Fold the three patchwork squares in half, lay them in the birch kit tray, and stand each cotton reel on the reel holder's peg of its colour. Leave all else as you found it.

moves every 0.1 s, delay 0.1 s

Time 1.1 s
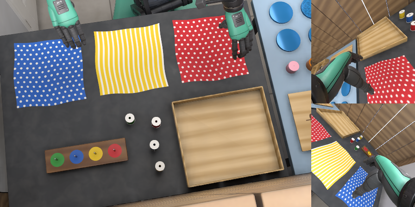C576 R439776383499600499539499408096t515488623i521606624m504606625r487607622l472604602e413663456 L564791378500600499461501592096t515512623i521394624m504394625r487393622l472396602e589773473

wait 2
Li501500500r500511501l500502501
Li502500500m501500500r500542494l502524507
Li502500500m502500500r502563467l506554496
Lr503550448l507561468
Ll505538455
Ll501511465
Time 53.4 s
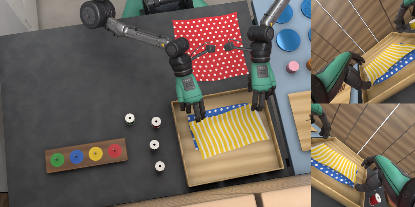C576 R535806328511593465526463411061t515509624i524585625m506585625r490540566l479540559e452798407 L584806337503593464493536593063t515493624i524415626m507415626r490460566l479461559e629778449

R494499548509501503500 L495498546509501500500e517491519
R494501550509501502500 L495500547509502500500e516492521
R494501550509502502500 L494502548510502501500e514493521
R494500550509502503500 L495500547510501501500
R494502550510501503500 L495501548510501501500
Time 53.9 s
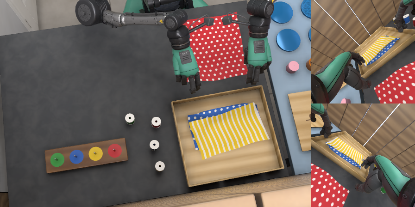C576 R531806355506598480525479405061t515509624i524585625m506585625r490540566l479540559e449802412 L581806362501598480496520598062t515492624i524415626m507415626r490460566l479461559e638773460

R494504550510501503500 L495504548509501501500
R494508549509502502500 L494508546509501500500
R495515543508502502500 L495514541508501500500
R496520535507501502500 L496519533507501501500
R498519522e494505509 L498518521505501501500
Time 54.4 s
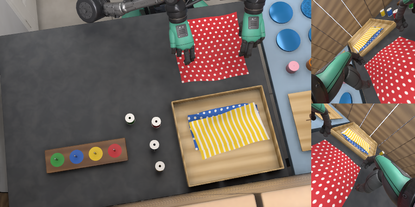C576 R528811380501600496523495403061t515509624i524585625m506585625r490540566l479540559e448807419 L578810387501600495498505600062t515492624i524415626m507415626r490460566l479461559e642771471

R499513510e494502505 L499513509e502499504
R500507503501500500500e498501502 L499507502501500500500
Re500500501
hold
hold
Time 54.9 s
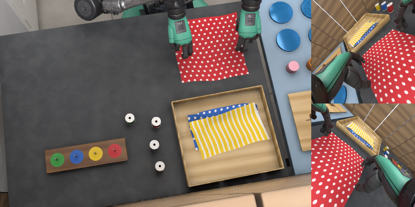C576 R528816385501600498523498403061t515509624i524585625m506585625r490540566l479540559e447807421 L578815391500600498498502600062t515492624i524415626m507415626r490460566l479461559e643771473

hold
hold
hold
L501500500
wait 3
R500503502 L499503502
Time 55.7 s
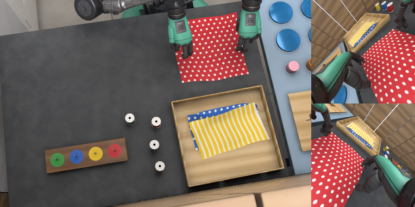C576 R528815385501600498523498403061t515509624i524585625m506585625r490540566l479540559e447807421 L578815391500600498498502600062t515492624i524415626m507415626r490460566l479461559e643771473

R500507503 L499507503
R500514504 L499514504500499500500
R500520504 L499520504
R499522502 L499523503
R500521501 L500521501
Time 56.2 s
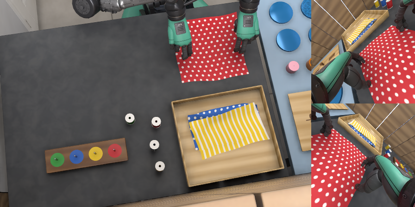C576 R528824386501600498523498403061t515509624i524585625m506585625r490540566l479540559e443808424 L578824393500600498497502600062t515492624i524415626m507415626r490460566l479461559e642774474

R500516500 L500516501
R500510500 L500510501
R500505500 L500505500
L500504500500500500500m500499500
hold
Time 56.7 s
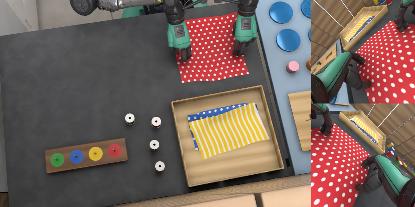C576 R528828386501600498523498403061t515509624i524585625m506585625r490540566l479540559e442809426 L578828393500600498497502600062t515492624i524415626m506415625r490460566l479461559e641775475

Rt500499500
hold
R500503500
R500506500 Lt500499501
Lm500498501
R500506500500500501500
Lt501500500
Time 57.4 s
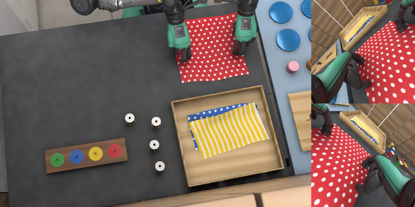C576 R528829386501600499523499403062t514509624i524585625m506585625r490540566l479540559e442809426 L577827393500600498497502600062t515491625i524415626m506415625r490460566l479461559e641775475

hold
Rt501503500i500497500m500497500 Lt501499500i500502500m500502500
R500504499500500500500t501506500i500494500m500495500 L500503499t500495500i500505500m500505500
R500502497 L501501497
R500501496i500495500 L501501496i500505500m500505500
R500501496i500495500m500495500 L500501496i500505500m500505500
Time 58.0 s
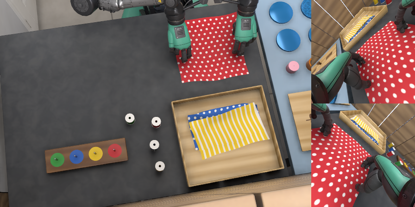C576 R528829386500600499523499403057t515510624i524580625m506583625r490540566l479540559e443809426 L578827392500600498497502600058t515491625i524419626m506417625r490460566l479461559e641775474

R501501496t500506500i500495500m500495500 L500501496i500505500m500505500
R501501496i500495500m500495500 L500501496i500505500m500505500
R500502496i500495500m500495500 L500501496t501495500i500505500m500505500
R500502496t500505500i500495500m500495500 L500501496i500506500m500505500
R500502495t500501500i500495500m500495500 L500501496t501495500i500506500m500505500
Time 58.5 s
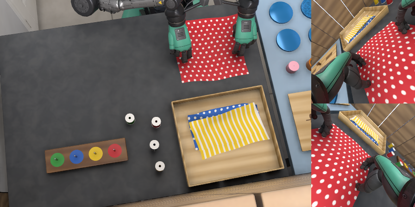C576 R528829384500600499523499403048t515511624i524572625m506577625r490540566l479540559e443809425 L578827390500600498497502600050t514490624i524427626m506424625r490460566l479461559e641776473

R501502495i500495500m500495500 L501501496t501495500i500506500m500505500
R501502496i500495500m500496500 L501501496t500494500i500506500m500505500
R501501496i500496500m500496500 L500501496t500494500i500506500m500505500
R501501496i500495500m500496500 L500501496t500494500i500507500m500505500
R501501496i500495500m500496500 L500502496t500494500i500507500m500505500
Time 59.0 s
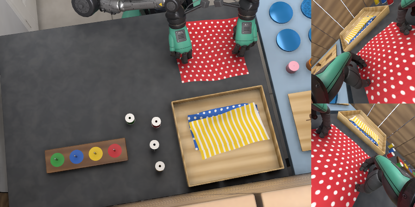C576 R529829382500600499523499403043t515509624i524564625m506569625r490540566l479540559e444809425 L578827388500600498497502600039t515486625i524435626m506431626r490460566l479461559e640776472

R500501496i500496500m500496500 L500502496t500493500i500507500m500505500
R501502496i500495500m500496500 L500502497t500493500i500508499m500505500
R501502496i500495500m500496500 L500502497t500492500i500508499m500506500
R501501496i500496500m500496500 L500502496t501496499i499508499m500506499
R501502496i500495500m500496500 L500502495i499506500m500506500
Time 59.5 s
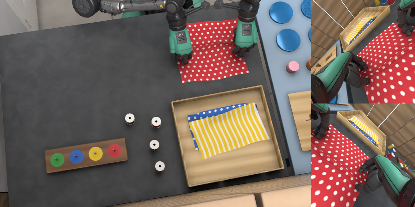C576 R529829381500600499523499403036t515509624i524557625m506563625r490540566l479540559e444809424 L578827387500600498497502600026t514483625i524445626m506440626r490460566l479461559e640777471

R501502496i500495500m500496500 L500502496i500506499m500505500
R501501496i500495500m500496500 L500501496i500505499m500505500
R501502496i500495499m500496500 L500501496m500505500
Ri500496499m500496500 Lm500505500
Rm500496500 Lm500505500
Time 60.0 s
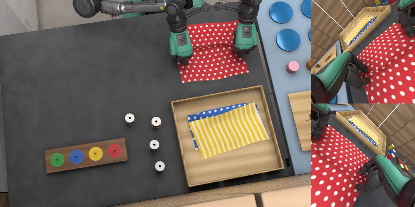C576 R529829379500600499523499403030t514508624i524549625m506556625r490540566l479540559e445808423 L578827385500600498497502600017t515481624i524453625m506448625r490460566l479461559e639777470

Rm500496500 Lm500505500
Rm500496500 Lt500489499i499504499m500504498r500500499
Rm500495500 Lt501481497i497507497m499507496r500500497l500500497
Rt501509500i500502501m500499500 Lt502475494i496509496m499509494l501500497
R500501501t501517499i499498499m499496498r500500498l500500499 Lm499508495r500500497
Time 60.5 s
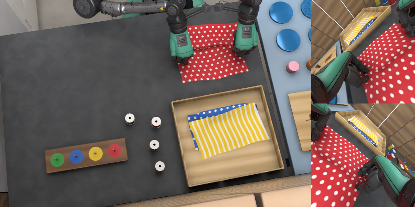C576 R530828378500600499523499403024t515511624i524547624m507552625r490540566l479540559e445808423 L578827385500600498498502600002t515473624i522457623m506454624r490460564l478461558e639777470

Rt501525497i497493497m499492496r500500497l500500497 Lt502480494m499507496r500500497l501499498
Rt502527495i497490496m499490495 Li499507497r500500497l500500498
Rt502520495i497492496m499491496r500500497l501500498 Lt502480494m498507497r500500497l500500498
Rt501515496i498493497m499493498r500500497l501501498 Lr500500497l500500498
Rt502516495m500492497l501501498 Lm498507497l500499498
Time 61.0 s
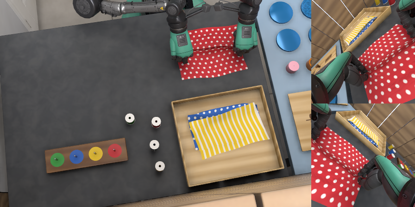C576 R530829379500600499523499403000t515529623i522544623m505545622r490540563l479540556e445808423 L577827385500600498498502600000t514471623i519456623m507456623r490460560l479460554e639777470

Rt502517495r500500497l500500498 Lt503479494r500499498l500499498
Ri496495498m501493497l500500498 L501501500r500499498l500499498
R500500500t502518495r500501497l500500498 L501500500
R500496500t502519494l500501498 L501496499r499499499l500499499
R500488499499500500500t502520494i498493497r500501498l500501498e501496494 L501489499499500500500
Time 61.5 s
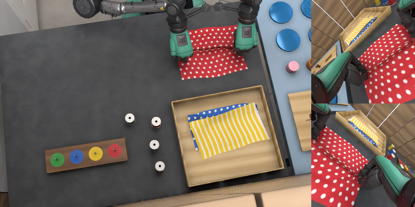C576 R529828379500600499523499403000t515528623i521543623m507543624r490541559l479540553e445808423 L578827385500600498497502600000t515470624i519455624m506457624r490459557l478459551e639777470

R500480498498500500500r500501498 L500480498498500500500i501509496r500498499
R499472498497500500500l500501499 L500471498497500500500
R500470498497500499500r499501499 L500469498497500500500
R500475498497500499500r499501499 L500475498498500500500t502479493i497507496e503490497
R500484499 L501485498499500500500i496507497
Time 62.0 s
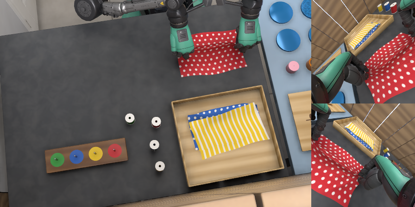C576 R530816377501600495523494403000t515529623i521544624m507543624r490542556l478542551e448806419 L578815384500600494497506600000t516469624i524456624m506456624r490457556l478458551e641773469

L500493499499500500500
R500498500r500501500 Lr499499500
hold
hold
R500494499498500500500 L500493499499500500500
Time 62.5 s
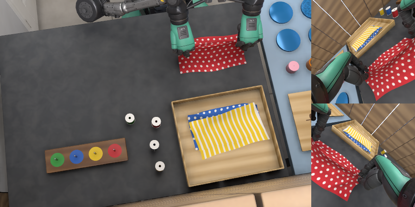C576 R530813377501600494523494403000t515529623i521544624m507543624r490543556l478542551e448806418 L578812383500600493497507600000t516469624i524455624m506456624r490457556l478458551e641772469

R501485497496500499500 L501485496497500500500
R501472494494500499500 L501472493494500500500
R501462491492500498500 L501462491491500500500
R502457488490500498500e510488481 L501457488489500499500
R502457485490500498500e509486480 L502458484489500499500
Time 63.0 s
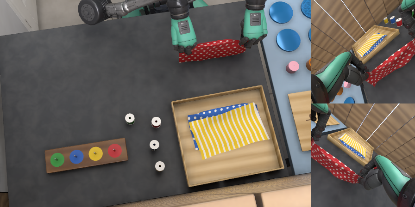C576 R530797373504598481523481404000t515529623i521544624m507543624r490543556l478542551e452802412 L578796379501598480497520598000t516469624i524455624m506456624r490457556l478458551e642769468

R503465478490500498500e506487484 L503468476490500500500
R505477470491500497500e502490489 L504481468491500500500
R506490461492499497500e498493493 L505493460492499500500
R506499454492499498500e496494496 L507500455492499500500t502480493
R507503451492499498500e496495497 L507503452491499499500
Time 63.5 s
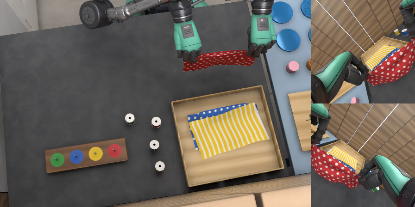C576 R533786355508594466522465409000t515529623i521545624m507543624r490543556l478542551e453797406 L581787360501594465497535593000t515468624i524455624m506456624r490457556l478458551e639770459

R508503451492499497500e499495496 L507503452491499499500
R507504450492499497500e501496495 L507504452492499500500
R507504449492499498500e504495495 L508504451491499500500
R507504449492499498500e507495494 L507504451491499499500
R508504450491499497500e509495494 L507504451491499499500
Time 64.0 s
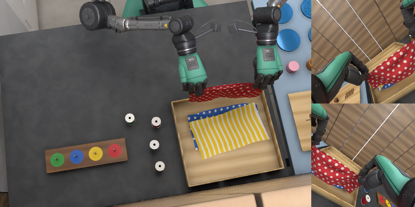C576 R537788327512588454522453415000t515529623i521545624m507543624r490543556l478542551e455794402 L585788333503587451495549587000t515468624i524455624m506456624r490457556l478458551e630774448

R508505450491499497500e511494493 L507504452491499499500
R508504450492499497500e514492492 L507503452491499499500
R507504450492499497500e517492492 L507504452491499500500
R507504450491499497500e520491491 L507504451491499500500
R507505450491500498500e523488490 L508503451491499499500
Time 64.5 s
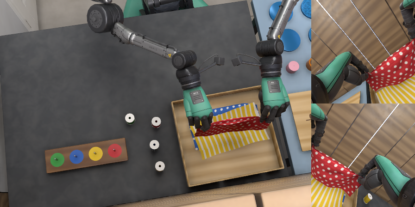C576 R542789299517580442521440423000t515529623i521545624m507543624r490543556l478542551e464789398 L589789306504579439495561579000t515468624i524455624m506456624r490457556l478458551e617775434

R507505451492500498500 L507504452492499499500
R507503455493499498500 L506503458492499500500
R506503462493499498500 L505502466493499500500
R504502474495500498500 L504502477
R503502485497500499500 L501501488498500499500
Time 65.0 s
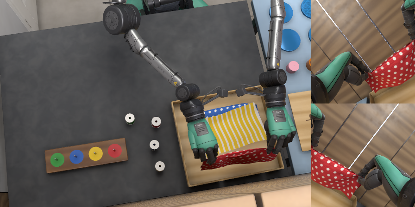C576 R545791277519572433520431431000t515529623i521545624m507543624r490543556l478542551e478780393 L592791285505572430494570571000t515468624i524455624m506456624r490457556l478458551e595769420

R501501494 L500500496
L500500499499500500500
R500500500
hold
R500499500
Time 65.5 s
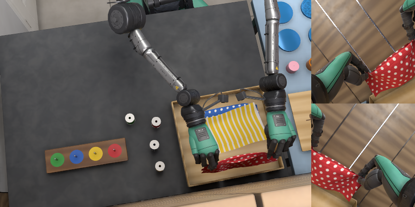C576 R545791275519571433520430432000t515529623i521545624m507543624r490543556l478542551e480779393 L592791284505571429494571570000t515468624i524455624m506456624r490457556l478458551e591767419

hold
hold
hold
hold
R499503504 L500503504
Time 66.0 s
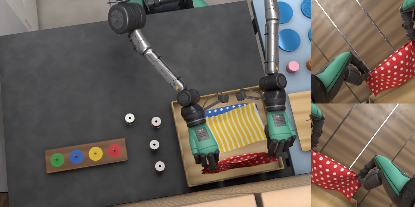C576 R545791275519571432520430432000t515529623i521545624m507543624r490543556l478542551e480779393 L592791284505571429494571570000t515468624i524455624m506456624r490457556l478458551e591767419

R498508510501500500500 L499508510501500500500
R496516518502500500500 L497515518503500500500
R495521524503500501500 L496520524504500500500
R493524528504500501500 L495524528504500500500
R494525529504499501500e478519512 L495525530504500501500e524521523
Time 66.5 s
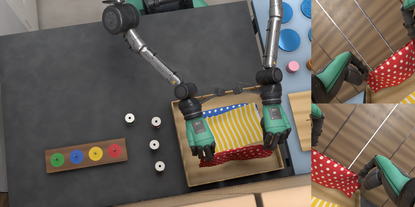C576 R543800285519574436520433429000t515529623i521545624m507543624r490543556l478542551e472789397 L591800294506574433494567574000t515468624i524455624m506456624r490457556l478458551e603779428

R494526529504500501500 L495526530504500501500
R494526529505500501500 L495526529504500501500
R494526529505500502500 L496526529504500500500
R494526529504500502500 L496524529504501500500
R494525528504500501500 L496524529505501500500
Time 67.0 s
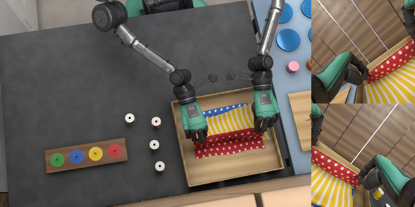C576 R540814301517579441522439424000t515529623i521545624m507543624r490543556l478542551e463799405 L588814310505579438494562578000t515468624i524455624m506456624r490457556l478458551e612789440

R493523526504500501500 L497523527505500500500
R495517519503500501500t501515496i500497498m499500498r500499502l500499501 L497518520t501485496i498502499m499501498r500501501l500501501
R497511512t500507499i503509501m500510500r501496504l501498505 L498511512502500501500t500494499i500491501m500490500r500501504l501501503
R498505505t500501501i503516502m501518502r500498508 L500505505t500501500i500485502m500482501r501504507l501503506
Ri502517502m500517502r500499507l500499504 Lt499503501i501483502m500483502r500502508l501502507
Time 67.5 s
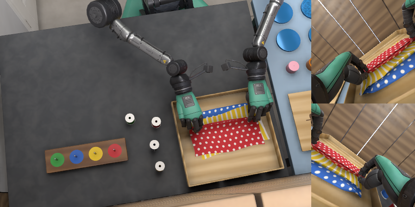C576 R537823310516582445523442421004t516534623i523553625m507553624r490540561l479540555e459803411 L587822320504582443493558581003t516465623i524447625m506447624r490459560l479460554e615793446

Ri501511500 Li500489500m500489501r500501505
R501500501m499503500r500500502l500500502 Li500496499m500497500r500500502
Ri500500499r500500502 Lr500500501l500500501
Rr500500501l500500502 Lr500500501
R500499500i500499501
R499497502t500494500i500506501m500506500e496497497 L500498503t500505499i500495500m500495500
